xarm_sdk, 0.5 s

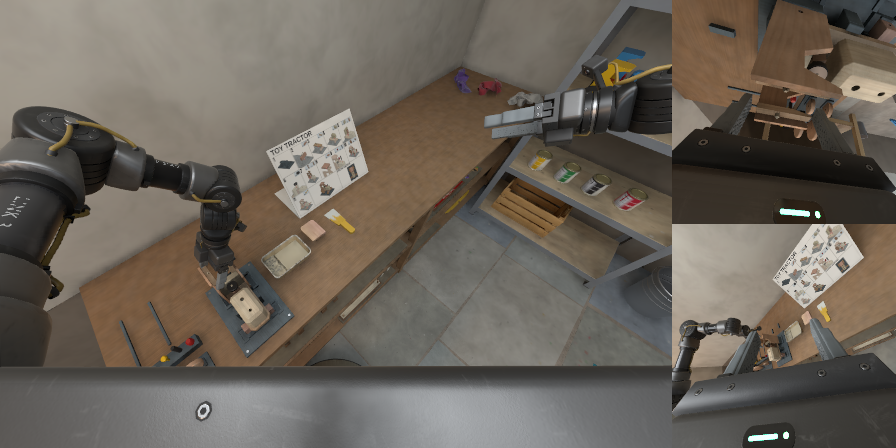R 558 -317 1333, 44 75 -50, 43 -66 -61, 70. L 409 352 971, -34 34 -88, -72 -70 0, 85. Base. Head 0 55. Camera 122 0 1623, 57 0 -82, 0 -100 0
right.set_servo_cartesian([557.8, -317.1, 1333.3, -129.1, -37.8, -3.7])
right.set_gripper_position(539)
left.set_servo_cartesian([408.8, 351.6, 971.0, 179.7, 28.7, -46.0])
left.set_gripper_position(655)
base.move(0.0, 0.0, 0.0)
head.move(-0.1, 55.0)

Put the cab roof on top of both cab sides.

right.set_servo_cartesian([557.8, -317.3, 1333.2, -129.1, -37.8, -3.7])
left.set_servo_cartesian([416.7, 349.7, 1024.8, 179.7, 23.9, -44.3])
